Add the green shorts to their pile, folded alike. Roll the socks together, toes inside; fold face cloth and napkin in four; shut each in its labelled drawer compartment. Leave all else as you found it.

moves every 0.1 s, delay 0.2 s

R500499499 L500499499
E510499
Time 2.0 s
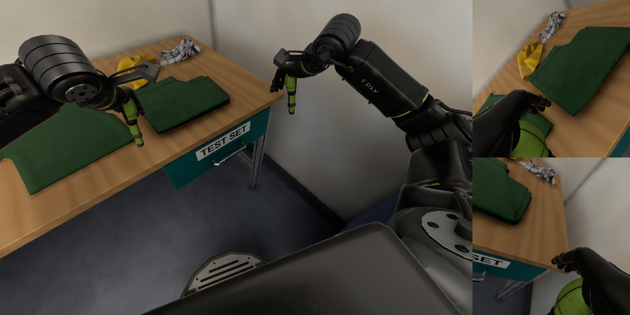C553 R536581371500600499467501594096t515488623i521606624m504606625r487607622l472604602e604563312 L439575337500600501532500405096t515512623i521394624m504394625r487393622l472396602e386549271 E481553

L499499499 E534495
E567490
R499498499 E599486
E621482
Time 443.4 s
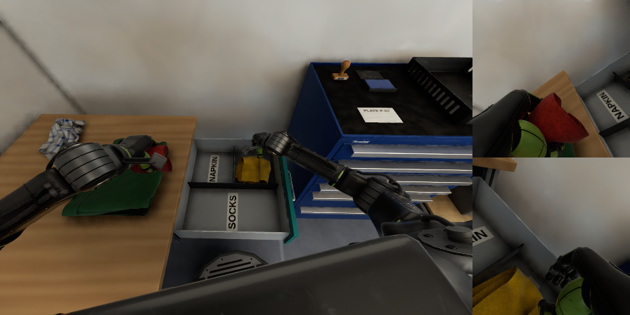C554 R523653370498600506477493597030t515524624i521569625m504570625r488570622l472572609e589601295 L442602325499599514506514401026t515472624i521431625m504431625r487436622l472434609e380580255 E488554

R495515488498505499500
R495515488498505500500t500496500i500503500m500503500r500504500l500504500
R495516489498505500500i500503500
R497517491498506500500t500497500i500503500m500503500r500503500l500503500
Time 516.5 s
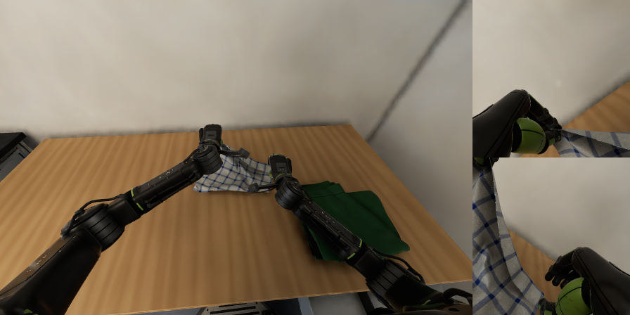C546 R535634369501584554501446584028t515526624i521568625m504568625r488569622l472571609e588616267 L482608384497583556505556418000t516458625i522450626m506453626r488453622l473451610e423594291 E494546

R488504500501501500500
R487504501
R488505501501501500500
R489504501m500499500
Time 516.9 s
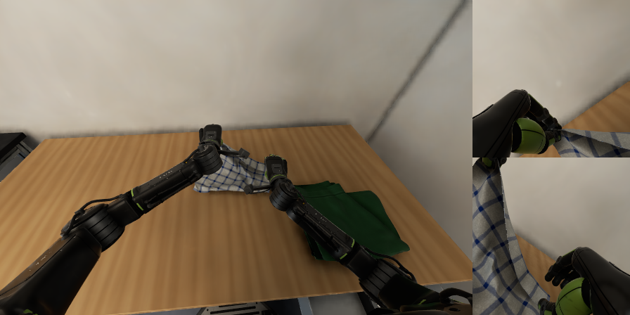C546 R531636370501583555502445583027t515526624i521567625m504568625r488569622l472571609e585617268 L482609384497583556505556418000t516458625i522450626m506453626r488453622l473451610e423594291 E494546

R489505501501501500500m499500500r500499500l501499500
R489504503502501500500t500504500i500497500m500499500
R489504504502501500500t500499500i499500500
R490504506501502499500t500504500i500498500m500498500
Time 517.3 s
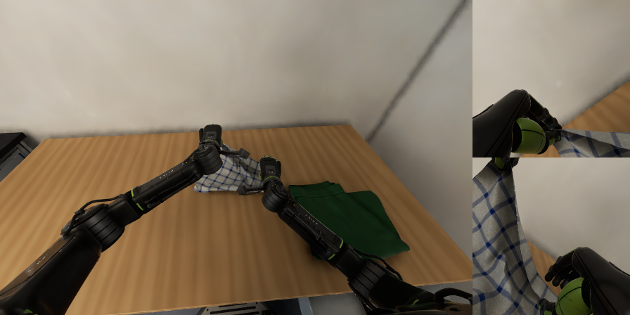C546 R527639371502583556504444582027t515526624i521567625m504568625r488568621l472570609e580619269 L482609384497583556505556417000t516458625i522450626m506453626r488453622l473451610e423594291 E494546

R491504507501502500500t500499500i500501500m500500501
R492503508501502500500i500501500m500501500
R493502509m500501500
R495501510501502500500
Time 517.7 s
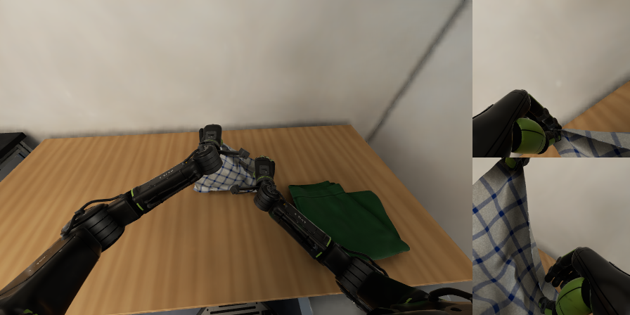C546 R523641374503582558505442581023t515528624i521566625m504567625r488568621l473570609e574620270 L482609384497583556505556417000t516458625i522450626m506453626r488453622l473451610e423594291 E494546

R498500511
R500499511
R501498511500501500500
R504499510
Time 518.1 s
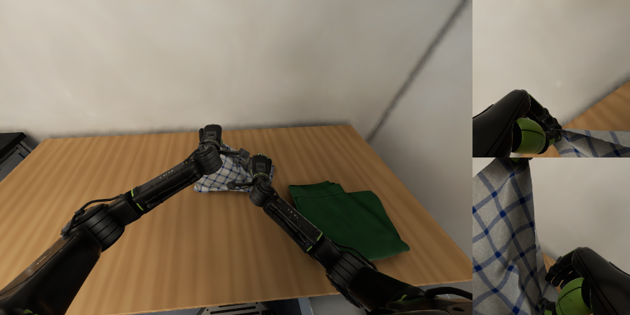C546 R521642379505581559507441581026t515527624i521567625m504568625r488568621l473570609e569620273 L483609384497583556505556417000t516458625i522450626m506453626r488453622l473451610e423594291 E494546

R506499507500501500500
R510499504e507496504
R512499501
R512499499
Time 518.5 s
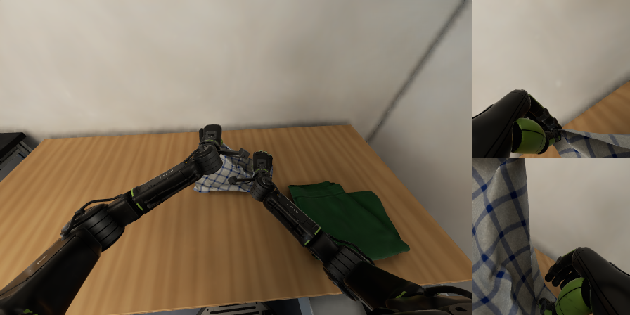C546 R523642384506581558509441581026t515526624i521567625m504568625r488568621l473570609e568619276 L483609384497583556505556417000t516458625i522450626m506453626r488453622l473451610e423594291 E494546

R510499499
R507499499
R505499499
hold
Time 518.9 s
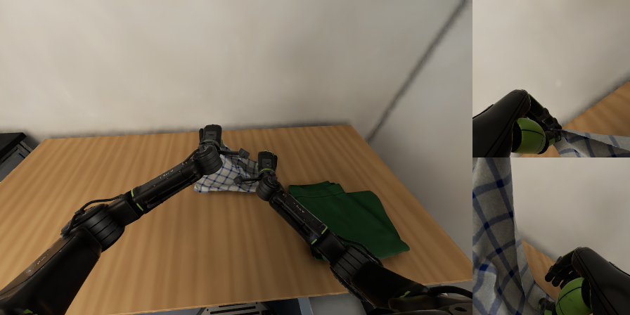C546 R528642384506581558508441581026t515526624i521567625m504568625r488568621l473570609e571618276 L482609384497583556505556418000t516458625i522450626m506453626r488453622l473451610e423594291 E494546

hold
hold
R499498496
R497497493
R496497490
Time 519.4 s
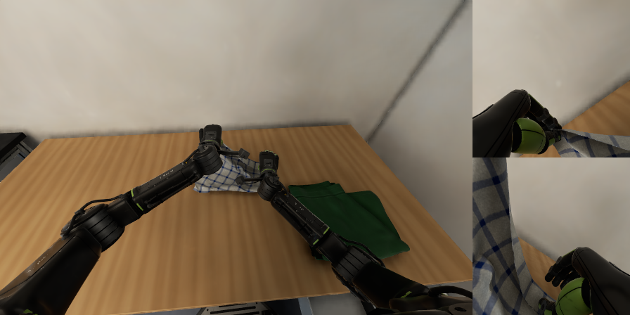C546 R529642384506581558509441581026t515526624i521567625m504568625r488568621l473570609e573618276 L482609384497583556505556417000t516458625i522450626m506453626r488453622l473451610e423594291 E494546

R494497487
R492497487
R491496488
R490497489501501500500
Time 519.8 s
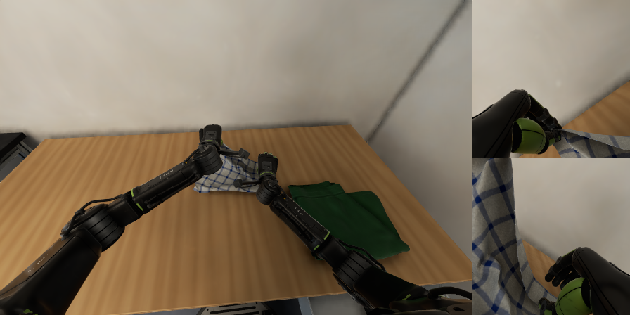C546 R527642380506581558509441581026t515526624i521567625m504568625r488568621l473570609e573619273 L482609384497583556505556417000t516458625i522450626m506453626r488453622l473451610e423594291 E494546

R490497490
R490498491
R490498492501500500500
R493498494501501500500
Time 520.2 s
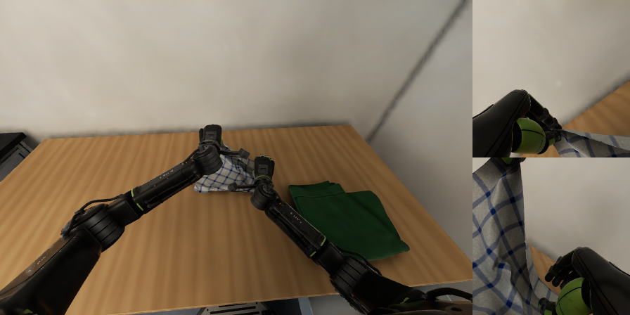C546 R523641376506580559509441580026t515526624i521567625m504568625r488568621l473570609e570621271 L482609384497583556505556417000t516458625i522450626m506453626r488453622l473451610e423594291 E494546

R495498496
hold
hold
hold
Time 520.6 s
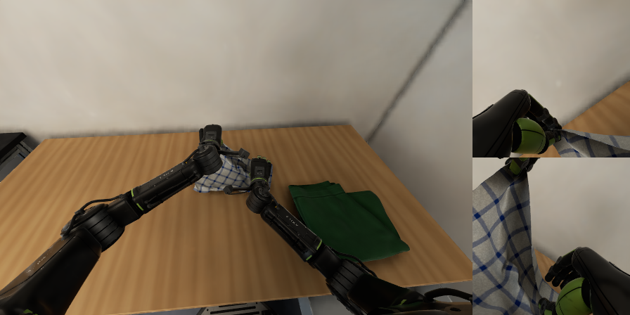C546 R520640373507580560510440579026t515526624i521567625m504568625r488568621l473570609e568622269 L482609384497583556505556417000t516458625i522450626m506453626r488453622l473451610e423594291 E494546

hold
hold
R501499500
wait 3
R498498500
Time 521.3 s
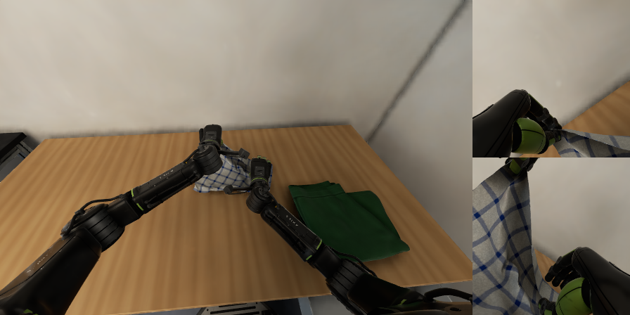C546 R520640373507580560510440579026t515526624i521567625m504568625r488568621l473570609e568622269 L483609384497583556505556417000t516458625i522450626m506453626r488453622l473451610e423594291 E494546

R495499502
R492499504501500499500e494498508
R491499506501501499500
R492499507501501500500
R493499508501501500500
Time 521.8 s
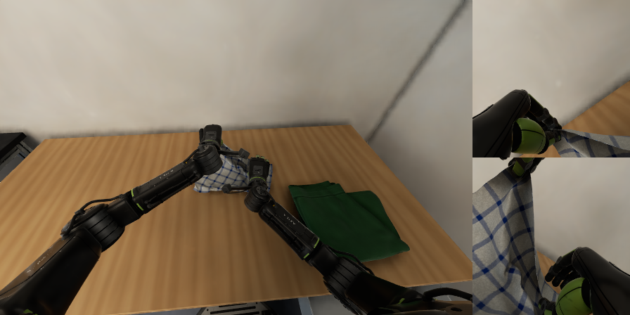C546 R518640375507580560510439579026t515526624i521567625m504568625r488568621l473570609e567621271 L482609384497583556505556417000t516458625i522450626m506453626r488453622l473451610e423594291 E494546

R496499509501501500500
R498498510
R499499511
R500500511501501500500
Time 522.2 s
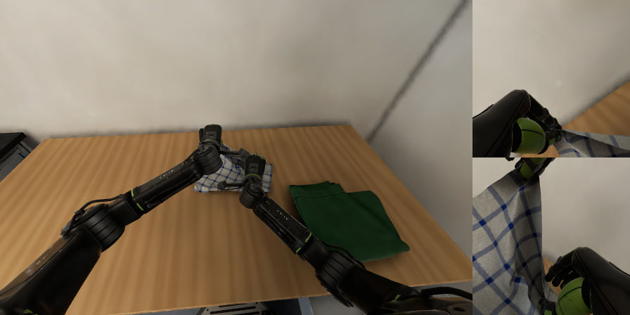C546 R515640379508579561511438578026t515526624i521567625m504568625r488568621l473570609e562621274 L483609384497583556505556417000t516458625i522450626m506453626r488453622l473451610e423594291 E494546

R500499511
R500500510501501500500
R504500508
R509500505
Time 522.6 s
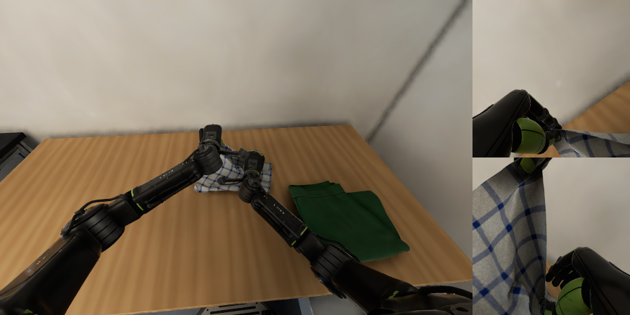C546 R515641384509578562512438577026t515526624i521567625m504568625r488568621l473570609e560619278 L483609384497583556505556417000t516458625i522450626m506453626r488453622l473451610e423594291 E494546

R510500502
R509500501
R507500500
R505500500
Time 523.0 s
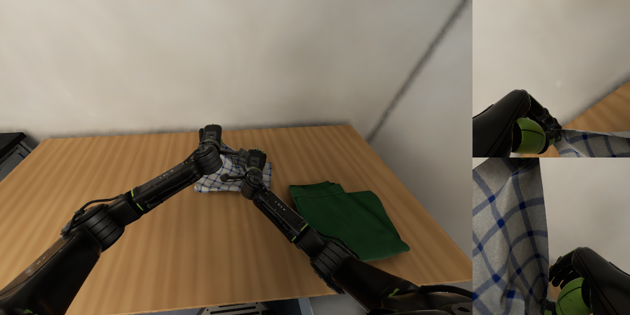C546 R518641387510578562512437577026t515526624i521567625m504568625r488568621l473570609e561618279 L483609384497583556505556417000t516458625i522450626m506453626r488453622l473451610e423594291 E494546

hold
hold
hold
hold
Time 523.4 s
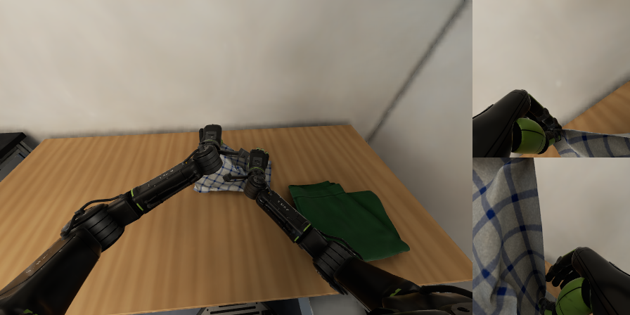C546 R520642387510578562512437577026t515526624i521567625m504568625r488568621l473570609e562618279 L482609384497583556505556417000t516458625i522450626m506453626r488453622l473451610e423594291 E494546

hold
R502499500501500500500
R504499502
R508500503501500500500
R510500504
R512500502501500499500
R512499501
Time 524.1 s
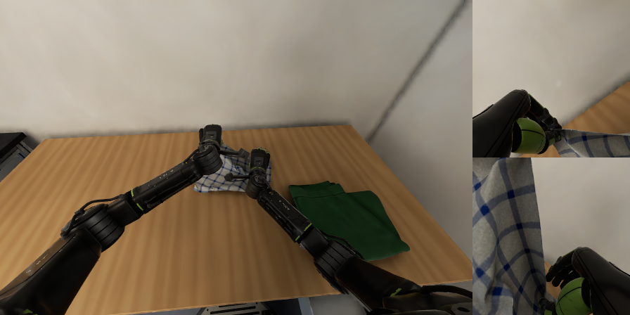C546 R522642389509577563512436576026t515526624i521567625m504568625r488568621l473570609e563618279 L483609384497583556505556417000t516458625i522450626m506453626r488453622l473451610e423594291 E494546

R511499500e510498501
R510499500
R507499500
R504499499
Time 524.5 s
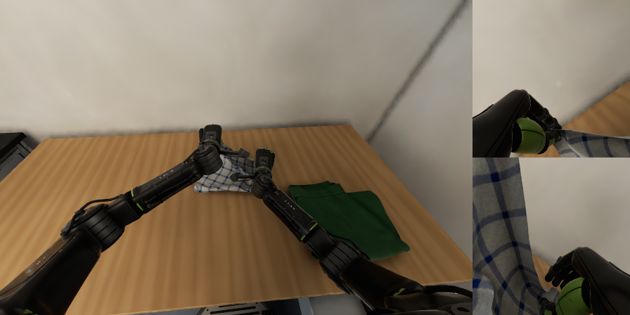C546 R527642390510577564512436576026t515526624i521567625m504568625r488568621l473570609e566618279 L483609384497583556505556417000t516458625i522450626m506453626r488453622l473451610e423594291 E494546

R502499499
hold
hold
hold
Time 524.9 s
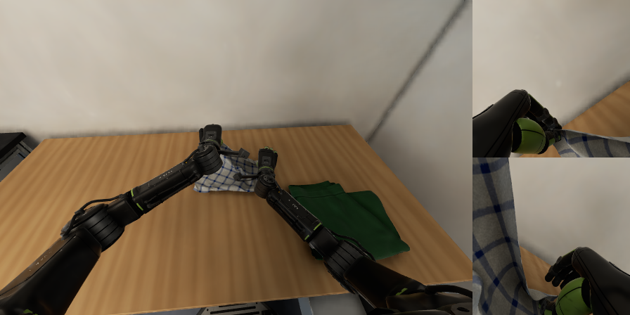C546 R529642390510577564512436576026t515526624i521567625m504568625r488568621l473570609e568617279 L482609384497583556505556417000t516458625i522450626m506453626r488453622l473451610e423594291 E494546

hold
R501498500498499501500
R503498501496499501500
R506499502495499501500
R507500503493498501500
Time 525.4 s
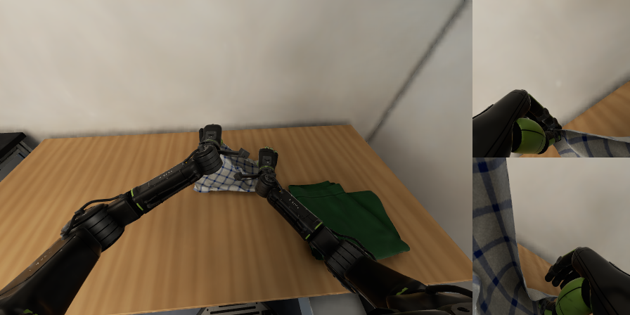C546 R530642390509578562512437577026t515526624i521567625m504568625r488568621l473570609e569617279 L483609384497583556505556417000t516458625i522450626m506453626r488453622l473451610e423594291 E494546

R507499504492497501500
R507499504492497501500
R507499502493498501500
R505499502494498501500
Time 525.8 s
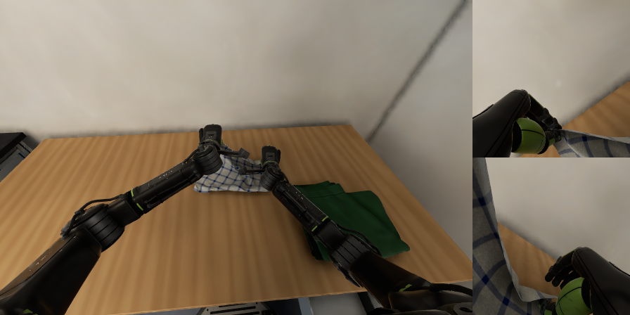C546 R532643392506584553510446584026t515526624i521567625m504568625r488568621l473570609e572615282 L482609384497583556505556417000t516458625i522450626m506453626r488453622l473451610e423594291 E494546

R504499501495498500500
R503498501497499500500
hold
R500499499
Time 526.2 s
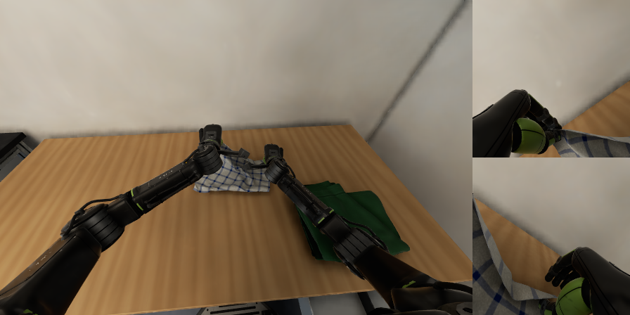C546 R535643392504589546508454588026t515526624i521567625m504568625r488568621l473570609e575612284 L482609384497583556505556417000t516458625i522450626m506453626r488453622l473451610e423594291 E494546

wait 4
R499499499
hold
hold
R499499498r500498500l500498500
R499499497t500506499i500497499m500498499r500496500l500496500
R499499497t500504500i500496500m500495500
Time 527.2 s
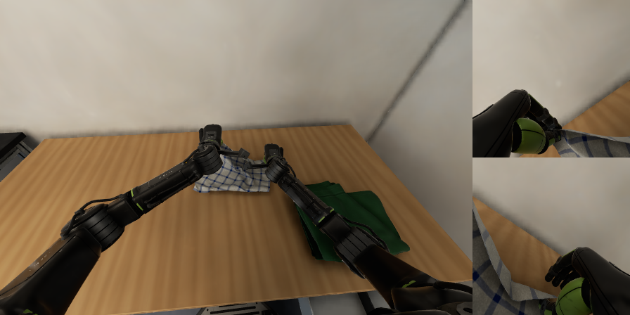C546 R535643393504589546508454588026t515526624i521567625m504568625r488568621l473570609e575612285 L482609384497583556505556417000t516458625i522450626m506453626r488453622l473451610e423594291 E494546

R500499497i500496500r500495500l500495500
R500499497t500502501i500497501m500496501
R500498497t500502500i500495500m500495500r500495500l500495500
R499498497t500503500i500495500m500494500r500495500l500495500
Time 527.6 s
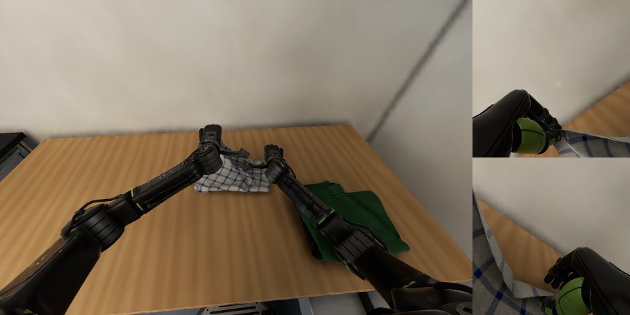C546 R535644392504589546508454589018t515530624i521563625m504563625r488563622l473565609e575612284 L482609384497583556505556417000t516458625i522450626m506453626r488453622l473451610e423594291 E494546

R499499497t500504500i500494500m500494500r500495500l500495500
R499500497i500495500m500494500r500495500l500495500
R500499497t499504500i500494500m500494500r500495500l500495500
Rt499504500i500494499m500494499r500495500l500495500
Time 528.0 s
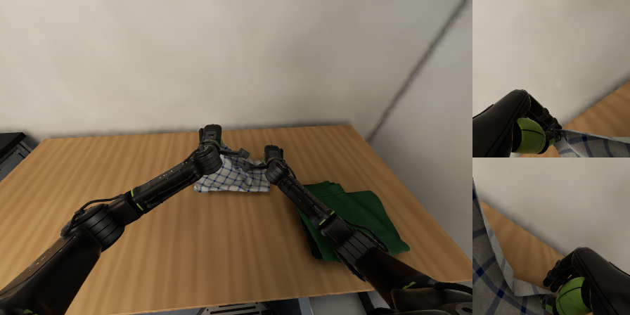C546 R534644391504589546508454588008t516534624i521557626m504557626r488557622l473559609e575613284 L482609384497583556505556417000t516458625i522450626m506453626r488453622l473451610e423594291 E494546

Rt500504500i500494499m500494499r500495500l500495500
Rt500505500i500495499m500495500r500495500l500495500
Rt500505500i500495499m500496500r500496500l500496500
Rt500506500
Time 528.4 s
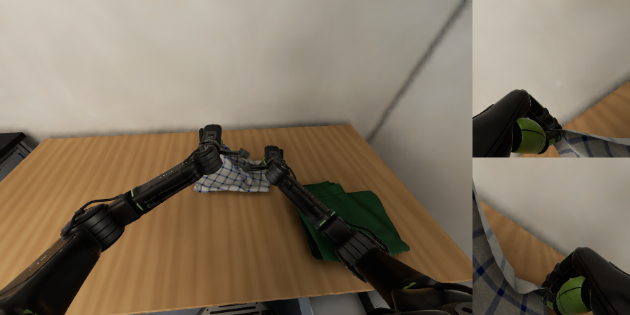C546 R534644390504589546508454588000t515537625i521552625m504549625r488551622l472552609e575613283 L482609384497583556505556417000t516458625i522450626m506453626r488453622l473451610e423594291 E494546

Rt500508499
Rt501513496i499493498m501496498
Rt502524490i498487495m501493497
Rt504534482i498480491m501490494
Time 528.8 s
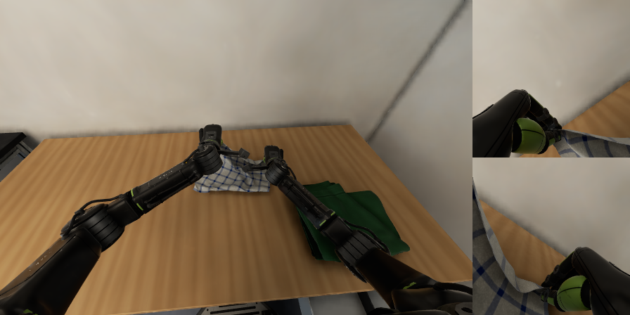C546 R534644390504589546508454589000t515539626i521551626m504548626r488547622l472549609e575613283 L482609384497583556505556417000t516458625i522450626m506453626r488453622l473451610e423594291 E494546

Rt505535483
hold
hold
hold
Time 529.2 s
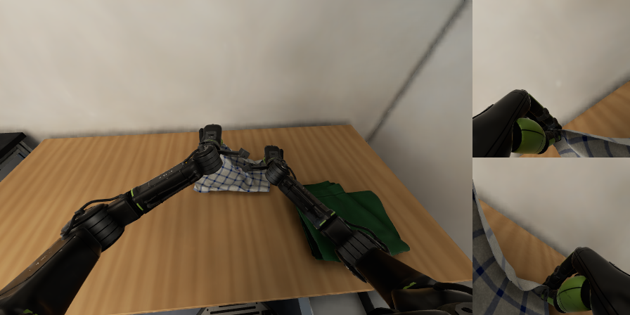C546 R534644390504589546508454589000t515540625i520551626m508547626r488547622l472549609e575613283 L482609384497583556505556417000t516458625i522450626m506453626r488453622l473451610e423594291 E494546

hold
R498493498500499500500 L496498498499501500500
R497485496500498500500 L492498497e491495500
R497476495500497500500 L487496496498501500500
R496471493500496500500 L484494495498502500500
R495469492500496500500 L483491494498502500500
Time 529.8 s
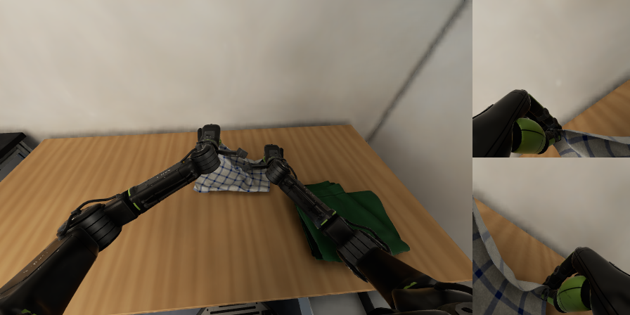C546 R534642390503589546507454589000t515540625i520551626m507547626r488547622l472549609e576612283 L481609383497583555504556417000t516458625i522450626m506453626r488453622l473451610e421593291 E494546

R495469492500496500500e510490507 L483491493497502500500
R494469492500496500500e510490508 L484490493
R495470492500496500500 L486490493498501500500
R495470491499496500500 L487490493497502500500
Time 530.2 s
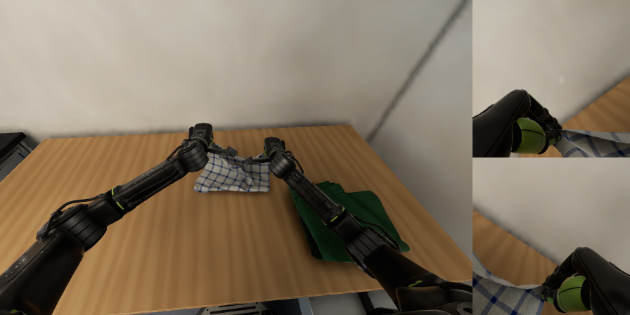C546 R532628387500589546501454589000t515540625i520551626m507547626r488547622l472549609e581609285 L474606381498585552502552415000t516458625i522450626m506453626r488453622l473451610e413591289 E494546

R495469491499496500500 L486488492
R494469491499497500500 L487486491498501500500
R494470491499497500500 L487485491497501500500
R494470491499496500500 L488483491497501500500
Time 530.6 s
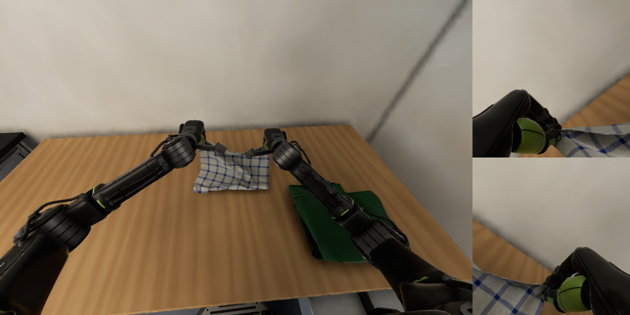C546 R530615383498589545496455589000t515540625i520551626m507547626r488547622l472549609e585606288 L468602378500587550500550413000t516458625i522450626m506453626r488453622l473451610e407588287 E494546

R494470490499496500500 L489482490497502500500
R494470490498497500500e502487512 L489481489497502500500e487485498
R494471489498497500500 L488480489497501500500
R494470488499497500500 L490479488497501500500
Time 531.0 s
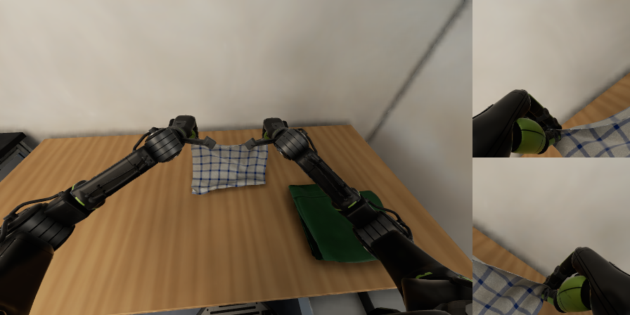C546 R527602379495590544491456589000t515540625i520551626m507547626r488547622l472549609e585602291 L463595374501589546498546411000t516458625i522450626m506453626r488453622l473451610e402584286 E494546

R495471487499496500500 L491479487497501500500
R495471486498496500500 L491479486497501500500
R496472485498497499500 L492479484497502500500
R496473483498497499500 L493479483497501500500
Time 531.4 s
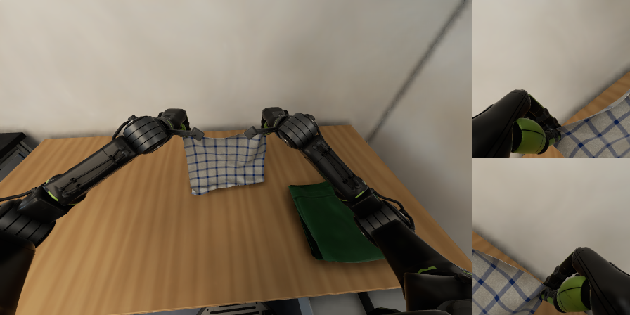C546 R525590374493591541487458590000t515540625i520551626m507547626r488547622l472549609e586597296 L458587369502591542497542409000t516458625i523449626m506453626r488453622l473451610e396579284 E494546

R497475482497497500500 L494479482497501501500
R497476480497497500500 L495480480497501501500
R497477478497497499500 L496481478497501500500
R498478477496497499500 L497481477497501500500e493486498
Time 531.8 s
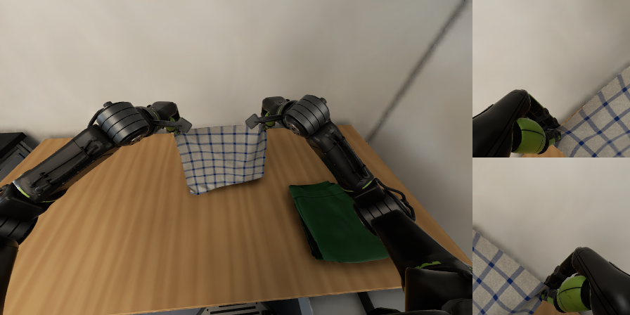C546 R523580368493592539482461590000t515540625i520551626m507547626r488547622l472549609e585592301 L455579363502592539495539408000t516458625i523449626m506453626r488453622l473451610e392574283 E494546

R499479477496498500500 L497481476497501500500
R499482478497498500500 L498483478497501500500
R499486480498498499500 L500486480497501500500
R500490485498498499500e503489505 L500489485497501501500
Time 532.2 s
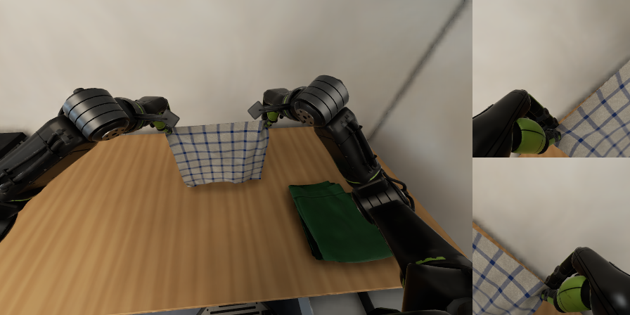C546 R522569358492594533478466591000t515540625i520551626m507547626r488547622l472549609e583587305 L453570352502594534493534406000t516458625i523449626m506453626r488453622l473451610e389568282 E494546

R501493489e506489503 L500492490
R501496494e504494501 L501496494
hold
R501499499
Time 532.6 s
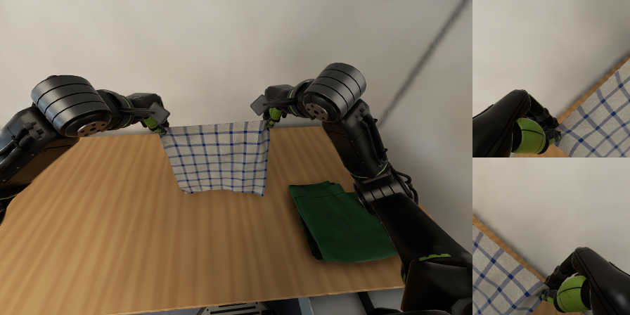C546 R522565351492595530475469592000t515540625i520551626m507547626r488547622l472549609e584582307 L453565345502595531492531405000t516458625i523449626m506453626r488453622l473451610e388565282 E494546

hold
hold
hold
L501499499
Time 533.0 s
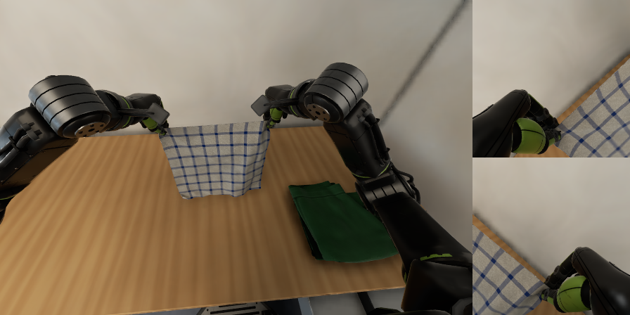C546 R522565351492595530475469592000t515540625i520551626m507547626r488547622l472549609e584582307 L453565345502595531492531405000t516458625i523449626m506453626r488453622l473451610e388565282 E494546

L502499499
hold
hold
hold
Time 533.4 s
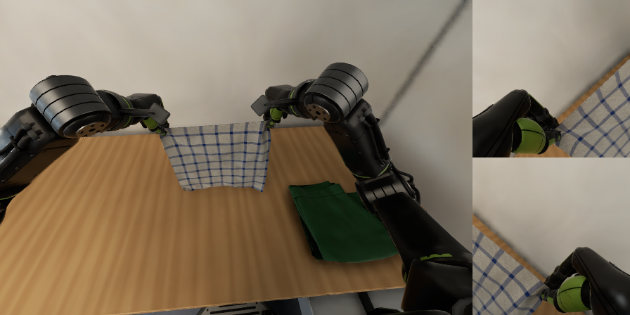C546 R522565351492595530475469592000t515540625i520551626m507547626r488547622l472549609e584582307 L453565345502595531492531405000t516458625i523449626m506453626r488453622l473451610e388565282 E494546

hold
hold
hold
hold
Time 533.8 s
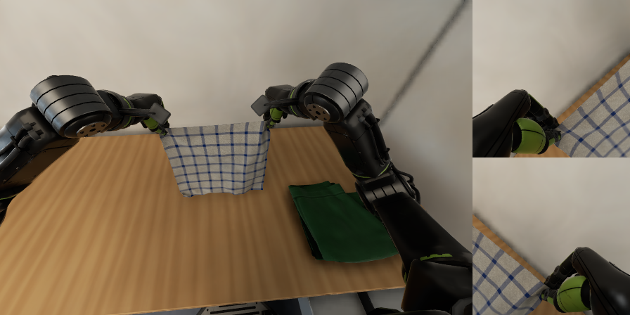C546 R522565351492595530475469592000t515540625i520551626m507547626r488547622l472549609e584582307 L454565345502595531492531405000t516458625i523449626m506453626r488453622l473451610e388565282 E494546

hold
hold
hold
hold
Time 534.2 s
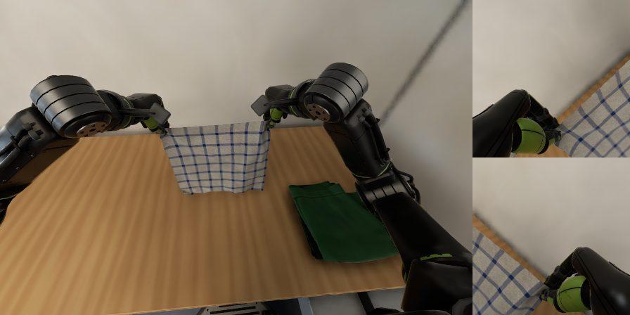C546 R522565351492595530475469592000t515540625i520551626m507547626r488547622l472549609e584582307 L454565345502595531492531405000t516458625i523449626m506453626r488453622l473451610e388565282 E494546

hold
hold
hold
hold
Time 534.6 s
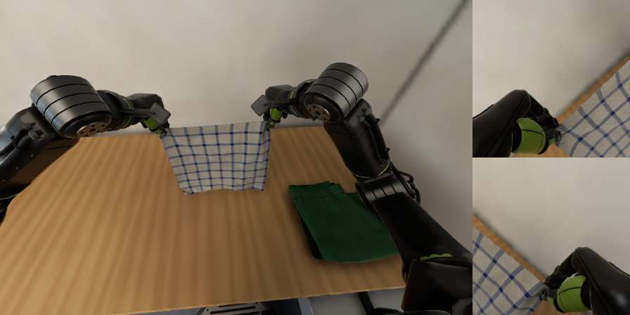C546 R522565351492595530475469592000t515540625i520551626m507547626r488547622l472549609e584582307 L454565345502595531492531405000t516458625i523449626m506453626r488453622l473451610e388565282 E494546

hold
hold
hold
hold
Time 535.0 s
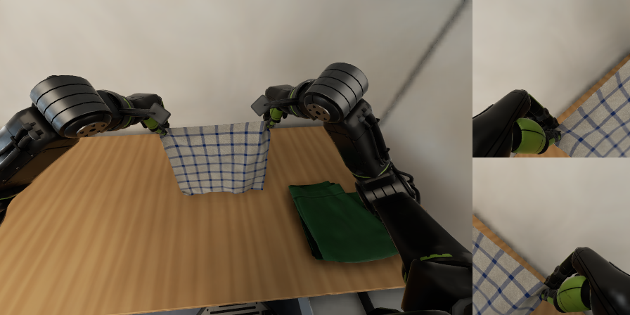C546 R522565351492595530475469592000t515540625i520551626m507547626r488547622l472549609e584582307 L454565345502595531492531405000t516458625i523449626m506453626r488453622l473451610e388565282 E494546

hold
hold
hold
hold
